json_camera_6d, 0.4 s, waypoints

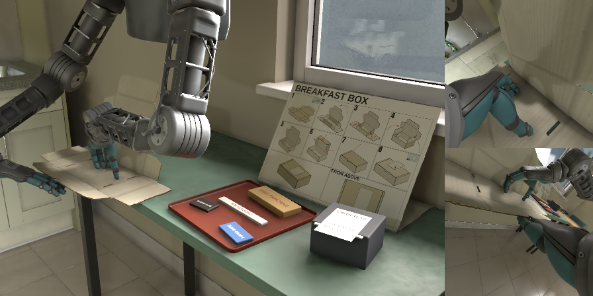R -540 150 1299, 18 93 32, 98 -15 -11, 30, tips 55 103 76, 27 143 97, 4 153 102, -18 145 97. L -330 63 1365, 11 90 42, 49 32 -81, 79, tips 16 2 124, 21 -93 126, 5 -91 125, -13 -95 122. Base. Camera 1330, 0 -94 -33
{"right": {"position": [-0.540, 0.150, 1.299], "rotation": [0.050, -0.336, 0.941, 0.983, -0.149, -0.106], "gripper": 0.030, "thumb": [0.055, 0.103, 0.076], "index": [0.027, 0.143, 0.097], "middle": [0.004, 0.153, 0.102], "ring": [-0.018, 0.145, 0.097]}, "left": {"position": [-0.330, 0.063, 1.365], "rotation": [0.863, -0.293, 0.412, 0.494, 0.315, -0.810], "gripper": 0.079, "thumb": [0.016, 0.002, 0.124], "index": [0.021, -0.093, 0.126], "middle": [0.005, -0.091, 0.125], "ring": [-0.013, -0.095, 0.122]}, "base": [0.000, 0.000, 0.000]}

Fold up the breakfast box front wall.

{"right": {"position": [-0.536, 0.117, 1.288], "rotation": [0.056, -0.338, 0.940, 0.982, -0.153, -0.114], "gripper": 0.030, "thumb": [0.055, 0.104, 0.074], "index": [0.027, 0.143, 0.097], "middle": [0.004, 0.153, 0.102], "ring": [-0.017, 0.144, 0.098]}, "left": {"position": [-0.329, 0.072, 1.366], "rotation": [0.865, -0.282, 0.416, 0.493, 0.317, -0.810], "gripper": 0.078, "thumb": [0.015, 0.000, 0.125], "index": [0.021, -0.093, 0.126], "middle": [0.004, -0.094, 0.125], "ring": [-0.013, -0.095, 0.122]}, "base": [0.000, 0.000, -0.001]}
